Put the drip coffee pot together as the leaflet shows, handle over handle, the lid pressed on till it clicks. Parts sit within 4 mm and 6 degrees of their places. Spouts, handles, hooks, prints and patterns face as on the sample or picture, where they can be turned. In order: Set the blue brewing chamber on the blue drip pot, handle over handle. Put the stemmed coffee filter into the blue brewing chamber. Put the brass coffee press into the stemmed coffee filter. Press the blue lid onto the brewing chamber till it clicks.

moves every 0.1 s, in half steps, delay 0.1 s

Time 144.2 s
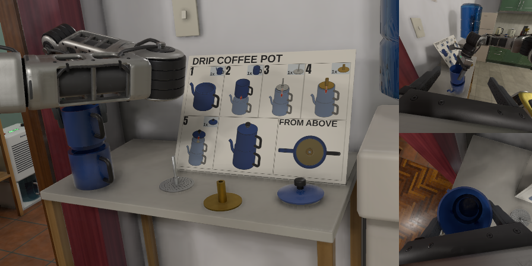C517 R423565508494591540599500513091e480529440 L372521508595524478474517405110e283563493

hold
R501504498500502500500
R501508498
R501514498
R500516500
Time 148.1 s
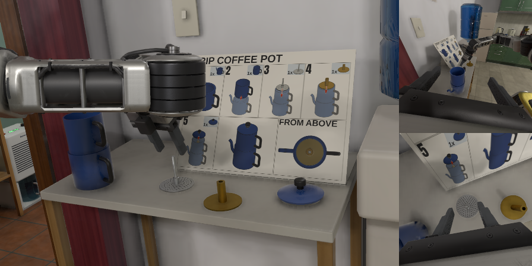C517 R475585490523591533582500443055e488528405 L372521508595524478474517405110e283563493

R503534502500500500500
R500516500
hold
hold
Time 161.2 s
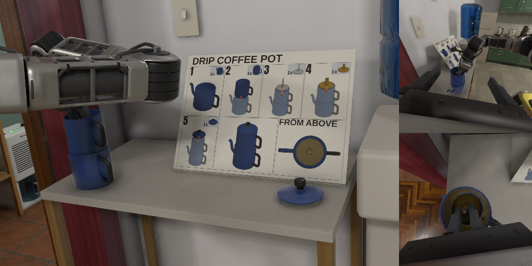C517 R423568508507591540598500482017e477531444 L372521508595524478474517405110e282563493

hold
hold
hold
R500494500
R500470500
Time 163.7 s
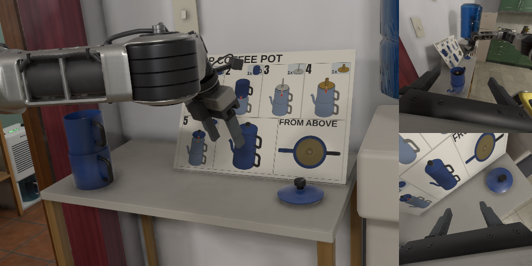C517 R512577472529593524562501422065e486519387 L372521508595524478474517405110e282563492

R596534461497522501500e500510500
R590534460497522501500
R582532464500520500500
R562524473500514500500
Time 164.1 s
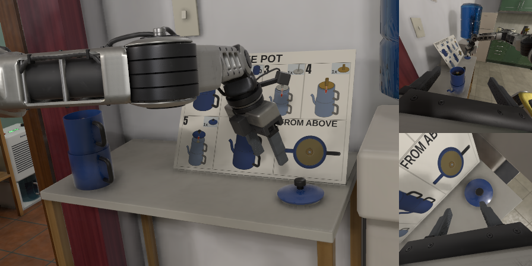C517 R532584463531593518549500413065e487521388 L372521508595524478474517405110e282563493

R542516482500510500500
R521508492
hold
hold
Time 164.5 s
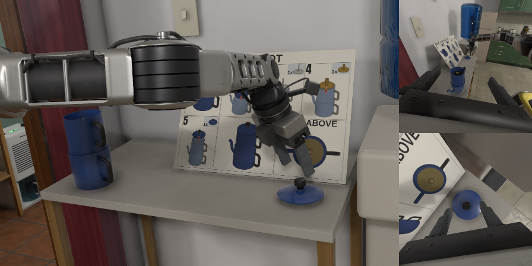C517 R540587459532593516543501410065e487522390 L372521508595524478474517405110e282563493

hold
hold
R503522499
R506544502500500500483
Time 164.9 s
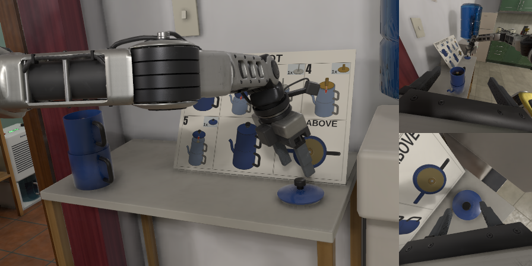C517 R540588460532593516543501410065e487522390 L372521508595524478474517405110e282563493

R505550503
R503540502
R502522501
hold
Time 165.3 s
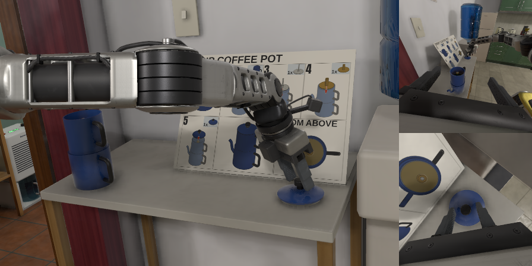C517 R541597460532593516543501410048e487524393 L372521508595524478474517405110e282563493

hold
R500500500500500500460
R500500500500500500460
R500500500500500500470
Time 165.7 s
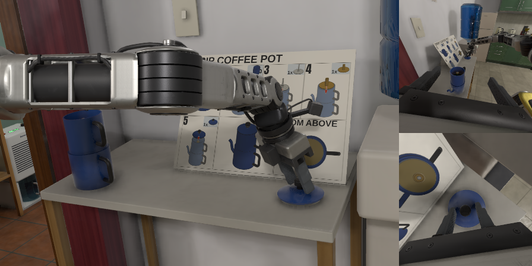C517 R542597460532593516543501410023e487524393 L372521508595524478474517405110e282563493

hold
R497496501
R486476510500496500500
R472454525500494500500
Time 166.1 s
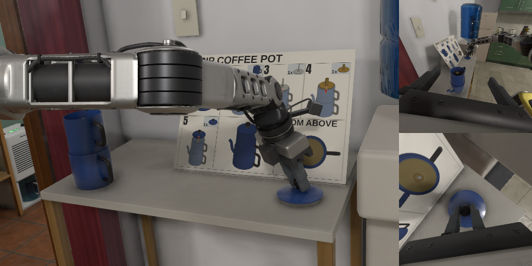C517 R540595461532593516544501410022e487524392 L372521508595524478474517405110e282563493

R450446544500490500500
R432450559500484500500
R422460567500482500500
R419468567500482500500e504502527
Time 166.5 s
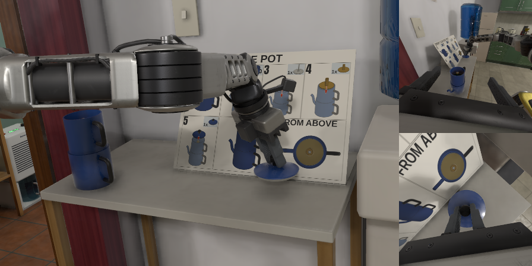C517 R529586471531593519552500414022e487523393 L372521508595524478474517405110e282563493

R415472567500480500500e507500530
R414470561500480500500
R410466552500480500500
R407462545500478500500
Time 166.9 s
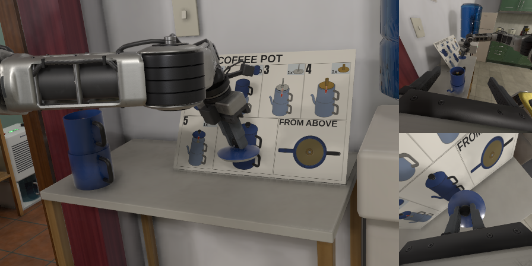C517 R508578486527593524565500424022e488524401 L372521508595524478474517405110e282563493

R405456537500478500500
R405450527499478502500
R405446515499478502500
R404446505500476500500
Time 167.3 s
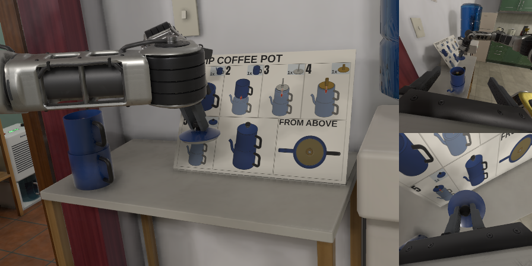C517 R487567492523593528577500436022e488524406 L372521508595524478474517405110e282563493

R405444501500478500500
R406444499499480502500
R405448501499484502500
R402452504500488500500e494486553 Le500500500
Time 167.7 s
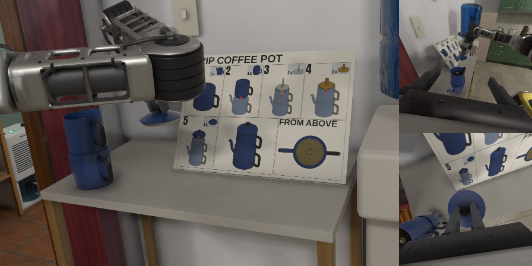C517 R466555492519593531586500449022e488523413 L372521508595524478474517405110e282563493

R401458510500492500500
R400466519499498502500
R404478529499506502500
R413490532500512500500e464480591 Le500500500
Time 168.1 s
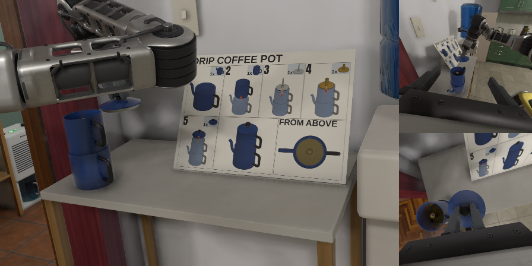C517 R445548496518593531587500450022e484520432 L372521508595524478474517405110e282563493

R434498529502512501500e467472567
R458500521502510501500e477470540
R481500512
hold
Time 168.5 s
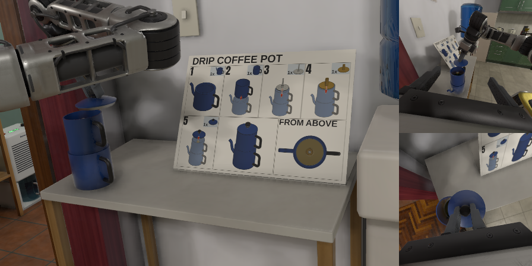C517 R434547501520593530583500444022e479515442 L372521508595524478474517405110e282563493

hold
hold
R485504509
R469508518500498500500
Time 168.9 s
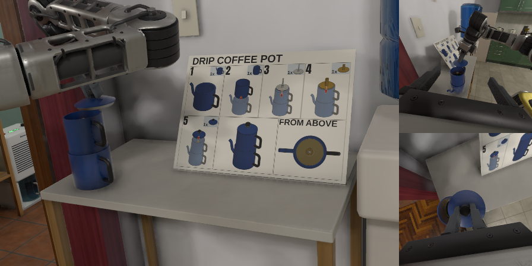C517 R433548502520593530583500444022e478515443 L372521508595524478474517405110e282563492

R459512524
R459516524
R468516517
R478512512500502500500
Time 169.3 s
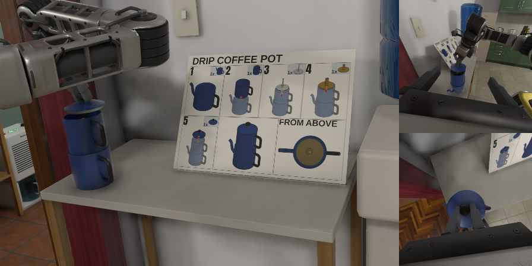C517 R425551506520593530583500444022e473516451 L372521508595524478474517405110e282563493

R490510505
R499510502
R502510501
R500514500
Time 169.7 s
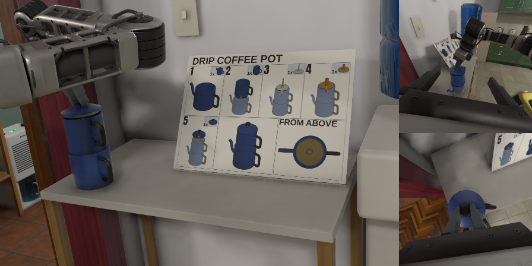C517 R424553507520593530583500444022e472517452 L372521508595524478474517405110e282563493

R500522500
R500530500
R501538498
R501550498
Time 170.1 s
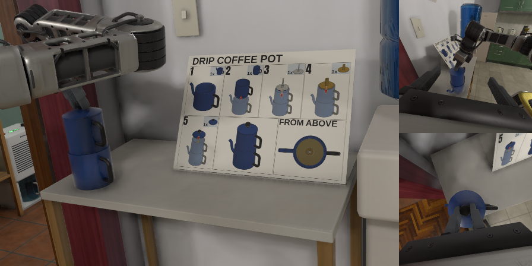C517 R424555507521592532583501444022e472518452 L372521507595524478474518405110e282563492

R501552498
R499548497
R499534497
R501504506500500500500
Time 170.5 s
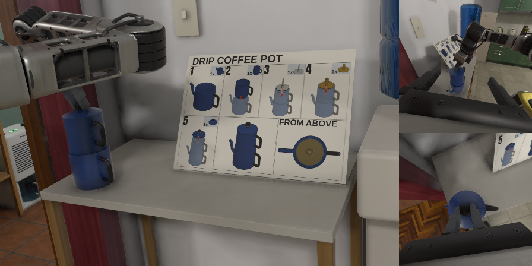C517 R424555507521592533582501443022e472518452 L372521507595524478474518405110e282563492

hold
R502504504500500500500
L500500500
hold
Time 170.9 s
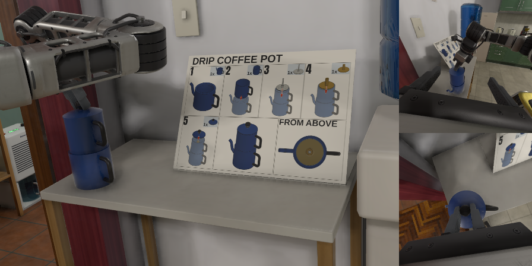C517 R424555508522592533582501443022e472518452 L372521508595524478474517405110e282563493

R500500500
R500494500
R500490500
R502488501
R500490500
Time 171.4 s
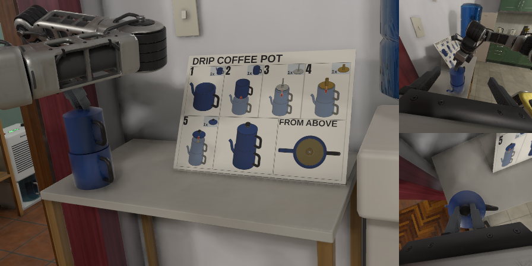C517 R424554508521592533582501443022e472518452 L372521508595524478474517405110e282563492

hold
hold
hold
R500506500
R500514500500500500528
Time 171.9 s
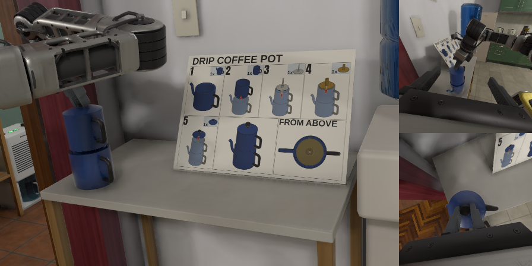C517 R424554508521592533582501443022e472518452 L372521508595524478474517405110e282563492

R500512500
hold
hold
R501498498
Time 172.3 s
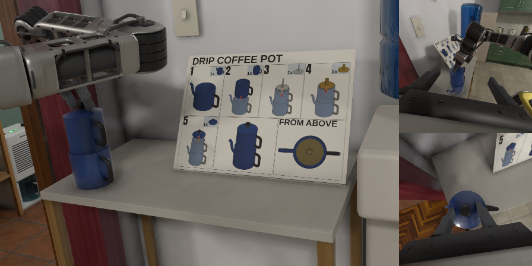C517 R424556508521592533582501443050e472518452 L372521508595524478474517405110e282563492

R501480498
R498458499e497466501
R493442493e498442496
R491436485e495432492
